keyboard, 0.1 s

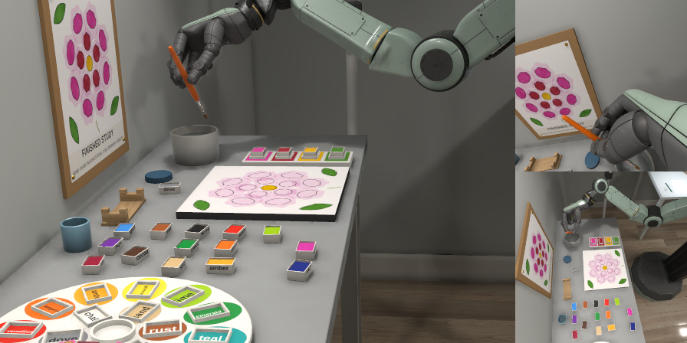R -144 246 1448, -30 66 -69, -90 5 44, 6, tips 20 42 149, 31 66 150, 7 68 150, -14 52 68. Camera 425, -2 29 96, 100 5 0

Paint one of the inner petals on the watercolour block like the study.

> d20 f6 s11 i2 q1 l1 x6
